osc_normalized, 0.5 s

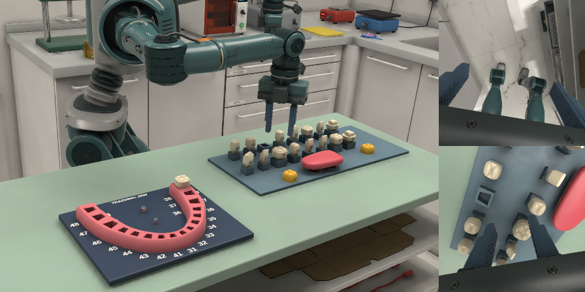R 408 -398 90, 0 -1 -100, 93 -37 0, 43. L 454 112 159, 0 0 -100, 0 -100 0, 110. Base. Camera 156 -1611 560, 8 92 -39, 100 -7 5

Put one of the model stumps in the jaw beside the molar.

[0.530, 0.481, -0.007, 0.000, 0.000, -0.481, 0.22, 0.000, 0.000, 0.000, 0.000, 0.000, 0.000, -1.00, 0.000, 0.000, 0.000]
